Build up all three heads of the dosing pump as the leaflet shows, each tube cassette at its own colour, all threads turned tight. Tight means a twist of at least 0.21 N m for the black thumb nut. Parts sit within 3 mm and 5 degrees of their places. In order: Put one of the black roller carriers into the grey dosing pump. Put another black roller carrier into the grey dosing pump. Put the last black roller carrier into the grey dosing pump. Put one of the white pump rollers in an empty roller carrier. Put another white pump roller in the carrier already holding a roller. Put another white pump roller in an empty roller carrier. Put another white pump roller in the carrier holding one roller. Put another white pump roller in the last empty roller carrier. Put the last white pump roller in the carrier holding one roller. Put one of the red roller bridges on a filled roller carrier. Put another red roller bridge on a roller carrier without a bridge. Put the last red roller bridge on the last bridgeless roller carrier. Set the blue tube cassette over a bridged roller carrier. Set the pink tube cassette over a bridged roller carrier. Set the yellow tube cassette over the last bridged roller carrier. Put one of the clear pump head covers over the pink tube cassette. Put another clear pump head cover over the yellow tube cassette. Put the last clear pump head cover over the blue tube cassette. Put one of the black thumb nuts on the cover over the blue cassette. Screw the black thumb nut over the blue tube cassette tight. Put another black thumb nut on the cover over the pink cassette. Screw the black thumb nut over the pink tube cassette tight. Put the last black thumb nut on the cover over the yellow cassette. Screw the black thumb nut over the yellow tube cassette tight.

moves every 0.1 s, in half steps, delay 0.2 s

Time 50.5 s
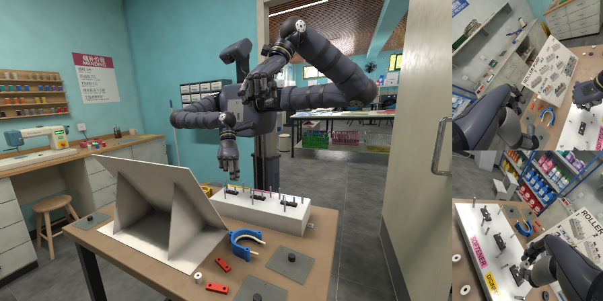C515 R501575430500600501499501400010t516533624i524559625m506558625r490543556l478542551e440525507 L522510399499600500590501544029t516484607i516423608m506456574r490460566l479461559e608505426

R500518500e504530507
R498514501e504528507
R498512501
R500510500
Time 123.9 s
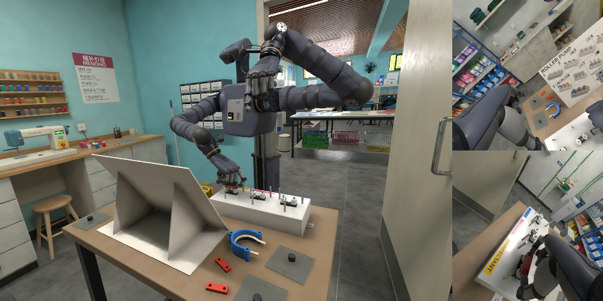C515 R497585432500600499586500449029t516516608i516576608m506544563r490542556l478542551e437530511 L521509399500600501556499583072t515512623i515394624m506457574r490460566l478461560e602505422

R500494500t500499502i500501500 L502496495498504501500t500486502i500508502
R500492500t499498504i499502500 L503490485497512499500t500483500i500512502
R500482500t499498504 L505500472498522496500t500484497i500511501
R498470501 L507524458497530495500t500489491i500512494
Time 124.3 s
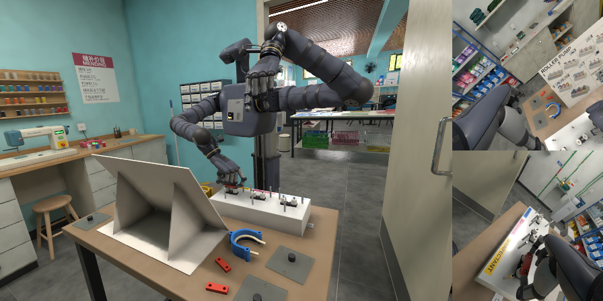C515 R497584432500600499586500449031t516514609i516577608m506544563r490542556l478542551e437530511 L521509398500600500558500581063t515506624i515399625m506457574r490460566l478461560e602505422

R489456501t500500499i499503503m500499504r500499502l500499501e487470500 L509544450495534496500t500495494i500511490
R474440503t500501497i499502503m500500506r500499506l501498505 L511552449494534497500t500497495i500506493
R449434507m500500506r500499506l500499504 L509554450494536497500t500498498i500501500
R424440512t500500499m500500506r500499503l501498504 L508556452494536497500t500494497i500503502m500500498r500500499l501500499
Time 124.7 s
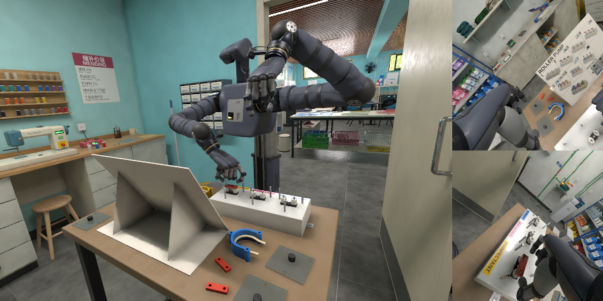C515 R496577432499600499586500449034t515513612i515580610m506544565r490541557l478541552e434525511 L522515389503600497575499566040t515491617i515416618m506457574r490460566l478461560e608504426

R405450513t500499500m500500505r500500502l501498503e455472531 L506558453494536497500t499498499i500502499m500500499r500500499l501500500
R396464514r500500502l501499503e456472536 L505560454492536498500t500497499i501505497m500500499l500500499
R394474515502502499500m500500502r500501503e460480535 L503560455492536498500t500495500i501506498m500500497r500500497l500500497
R398480517502504499500r500500502e464492538 L500562459492536498500t501494499i501507499l501500497
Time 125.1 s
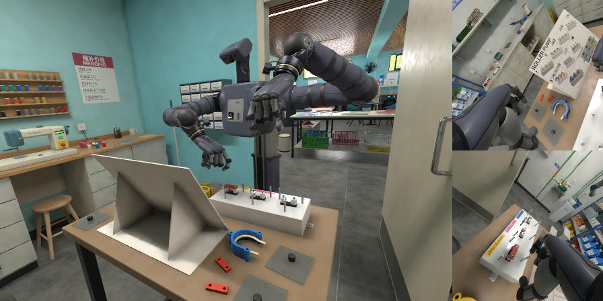C515 R479565434500600499586500449034t515514610i515581611m506544573r490540563l479539557e425519518 L524527378505600492590499544034t515487615i515418618m506457573r490460565l479461559e610504428

R414482517499512498500r500500502l500500501e464496542 L495564462492538498500m500500497r500500497l501499497
R438488516497526495500l500500501e463496545 L490564465492538498500t500507499i499494498m500500503r500500502l500500502
R455492513494534494500 L485564467491536500500t499508500m500500504r500500502
R460494515494538494500 L480566472491536500500r500499503l500500503
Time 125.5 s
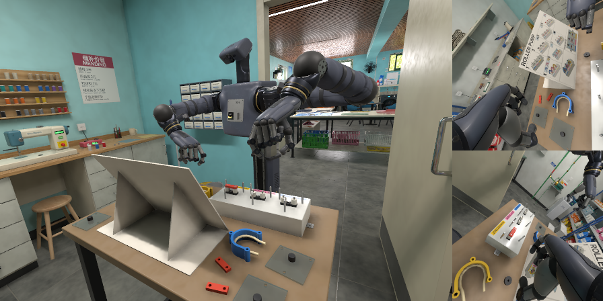C515 R459560437501600498582498443034t515513610i515581611m506544574r490541565l479539559e417517527 L524541369503599486598499518026t516482614i516425617m506456570r490460562l479460556e607505425

R461492517494538494500 L476566477491536500500r500500502
R461492517494538494500 L471566480491538500500l500500501
R461492517493536495500 L464564483491538500500
R462494518493536495500 L459562488492536502500
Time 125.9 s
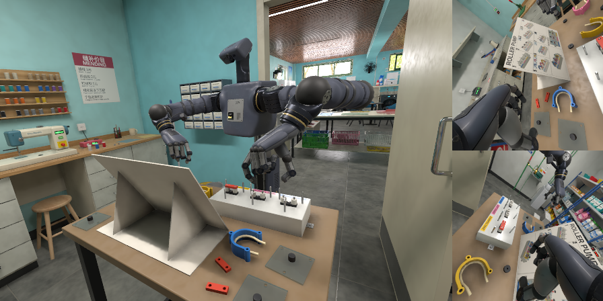C515 R450559440505600493563492423034t515513610i515581611m506544574r490541566l479539559e410517538 L519555363498598479600500491038t515489614i515417615m506456574r490460566l479461559e600509420

R463492520493538495500 L459560492492536502500e454522475
R464492522492538498500e479482550 L457560496492536502500e451522477
R464492522492536498500e482480546 L453556498493536504500
R464492522492536498500e485486544 L454560500493536504500
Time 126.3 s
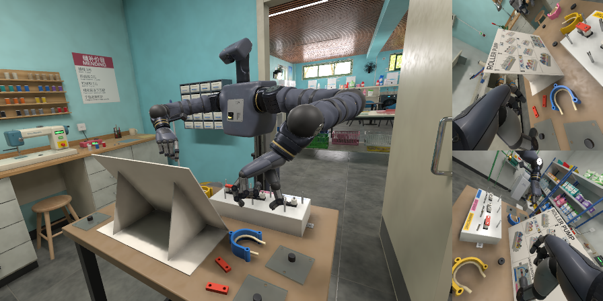C515 R442557444505599487539486409034t515513610i515581611m506544574r490541566l479539559e405515549 L510568360491597475593500464038t515490614i515417615m506456574r490460566l478461560e589514415

R464492522492538498500e489500542 L453558498493538504500
R467492523492538498500e491506542 L452556499493538504500
R469494526490538499500e493512538 L453558501495536503500
R469492526491538500500e494512535 L454556500494534506500
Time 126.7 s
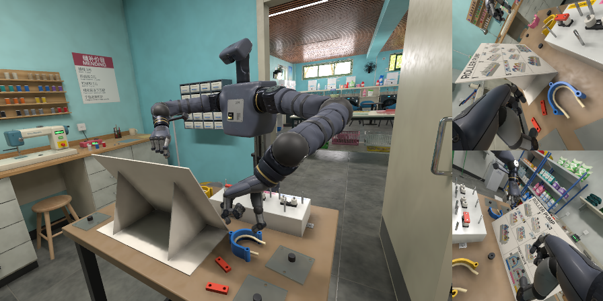C515 R434555449502598479512479403034t515513610i515581611m506544574r490541566l479539559e402514558 L499581359481595475580500440038t515490614i515417615m506456574r490460566l478461560e576522411

R467492527491538500500 L461548499496530505500
R469492526492538502500 L470536500496522502500
R471494527492538502500 L481520499496514502500
R471492527492538502500
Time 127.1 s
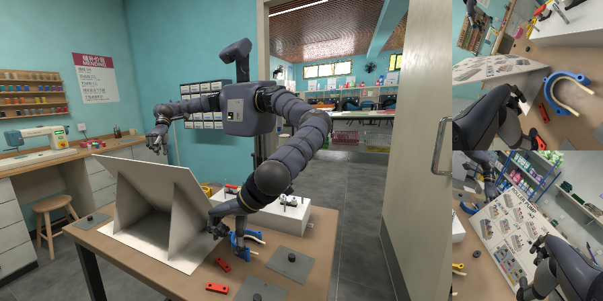C515 R427554454495596473485472405034t515513610i515581611m506544574r490541566l479539559e401517565 L490592359472593477563500423038t515490614i515417615m506456574r490460566l478461560e561529409

R472494529492536502500 L500500500
R471492527493536504500
R470494528493538504500e500506504
R471492527494538506500
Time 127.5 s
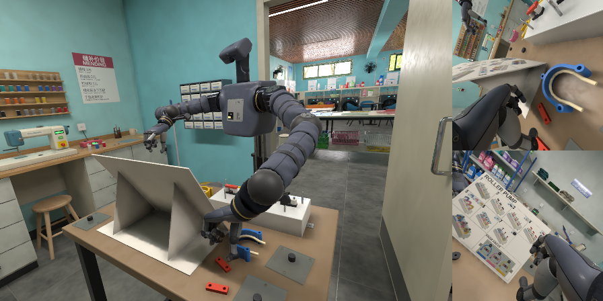C515 R421552460486594470461466414034t515513610i515581611m506544574r490541566l479539559e401521569 L488594359470593477560500420038t515490614i515417615m506456574r490460566l478461560e559529409

R471494527494538506500
R472496524494536506500
R473496526495536507500
R471498527495538507500
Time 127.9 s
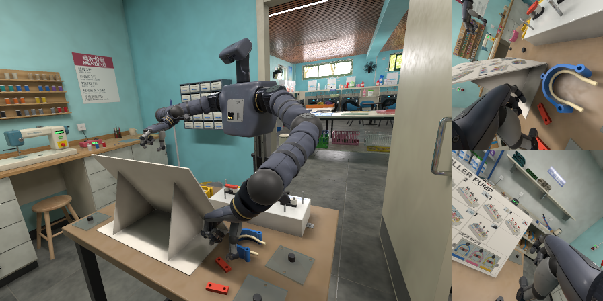C515 R413551466473592470438460433034t515513610i515581611m506544574r490541566l479539559e402523568 L488594359471593477560500420038t515490614i515417615m506456574r490460566l478461560e559529409

R472504524495536507500e505504479
R478510519497532506500
R484510513498524505500
hold
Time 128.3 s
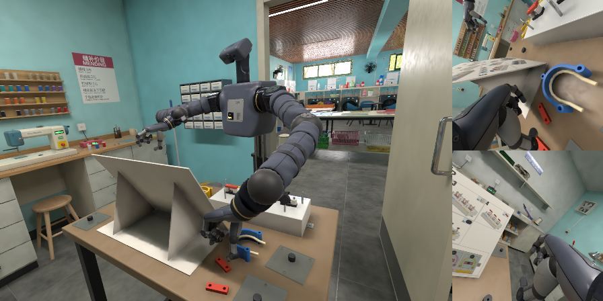C515 R407551472461589475425454453034t515513610i515581611m506544574r490541566l479539559e403524565 L488594359471593477560500420038t515490614i515417615m506456574r490460566l478461560e559529409

hold
R501500502500500500500
hold
R500500500 L500512500
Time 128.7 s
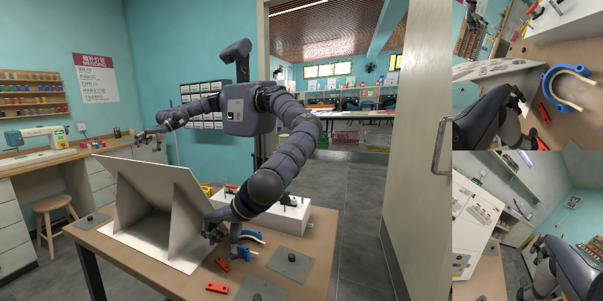C515 R406552472459588477423453457034t515513610i515581611m506544574r490541566l479539559e403525564 L488594359471593477560500420038t515490614i515417615m506456574r490460566l478461560e559529409

L498534501
L498546501
L500542500
L500532500
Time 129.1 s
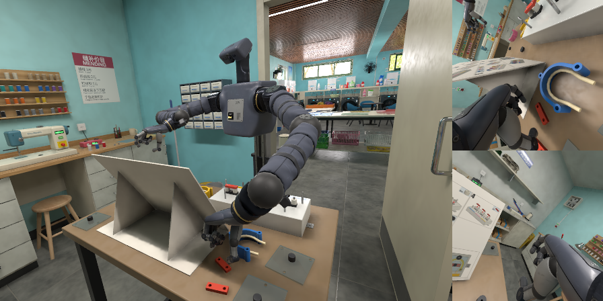C515 R406552472459588477423453457034t515513610i515581611m506544574r490541566l479539559e403525564 L488598360471593478560500420038t515490614i515417615m506456574r490460566l478461560e556532410

L500520500
L501514502
L500510500
L500512500t502492493i502508493
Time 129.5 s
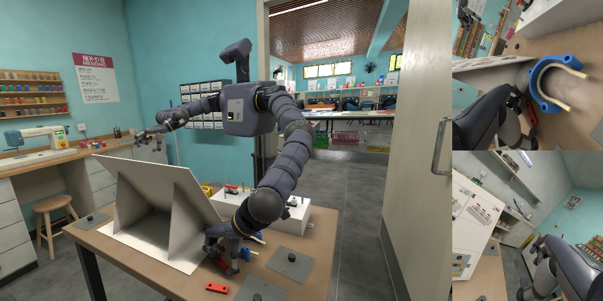C515 R406552472459588477423453457034t515513610i515581611m506544574r490541566l479539559e403525564 L488604359470593477560500420038t515490614i515417615m506456574r490460566l478461560e554535411

L500514500t502488493i502512493
L502514499t502489494
L502508499t500501502i500498501
Lt500501503i500501502m500500499r500500499l501500499
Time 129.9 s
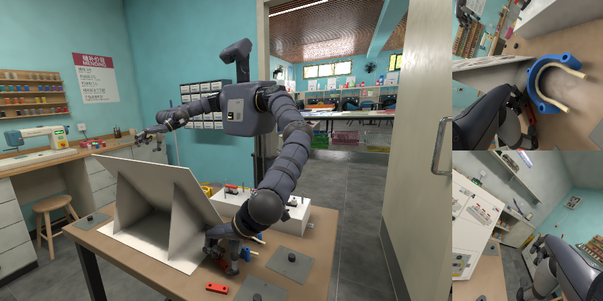C515 R406552472459588477423453457034t515513610i515581611m506544574r490541566l479539559e403525564 L488606359470593477560500420029t516483608i516423609m506456574r490460566l478461560e553535411

Lt500497502i500503501m500500497r500500497l501500497
Li500505500
Lt501495499i501506498m500500497r500500497
Lm500500497r500500497l501500497
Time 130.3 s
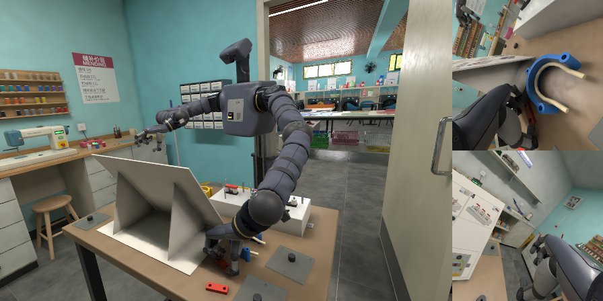C515 R406552473459588477423453457034t515513610i515581611m506544574r490541566l479539559e403525564 L488605360470593477560500420029t515484610i516422610m506456572r490460564l479461558e553535411

L500496500m500500497
L504480503i501505498m500500497r500500497
L515458510500494500500m500500497r500500497l500500498
L530444522500490500500e590460494
